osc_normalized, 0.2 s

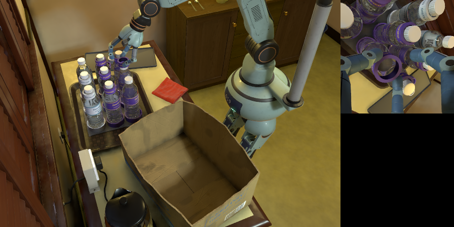R 609 -106 253, 50 -9 -86, 28 -93 25, 47, tips 0 -33 146, 26 15 146, -28 17 146. Base. Camera 847 907 1021, -28 -62 -73, -91 41 0

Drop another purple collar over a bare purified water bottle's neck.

[0.018, 0.013, -0.149, 0.000, 0.000, 0.000, 0.54, 0.000, 0.000, 0.000, 0.000, 0.000, 0.000, 0.000, 0.000, 0.000, 0.000, 0.000, 0.000]
